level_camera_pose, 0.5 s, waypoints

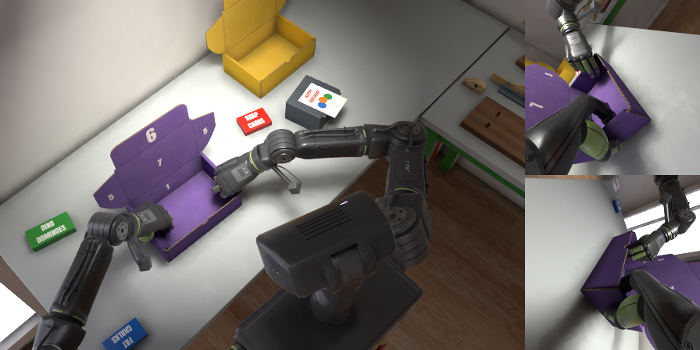R -96 1198 698, -37 86 37, -75 -4 -66, 3, tips 13 34 125, 24 52 123, 6 53 123, -11 44 56, -22 42 51. L -259 1201 561, -15 98 11, -75 -4 -66, 20, tips 13 -24 124, 23 -59 123, 6 -58 122, -10 -43 56, -22 -42 51. Base. Camera 1234, 0 85 52, 100 0 0
R476800425463586537425496434003t500500500i500500500m500500500r500500500l500500500 L435800390485598511425496434020t500500500i500500500m500500500r500500500l500500500 B500500500

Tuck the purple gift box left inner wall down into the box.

R476802424463586535425495434000t507541479i496488495m499487492r500499501l500500501 L436796390471587539425504434002t504462484i499506498m500507496r500500499
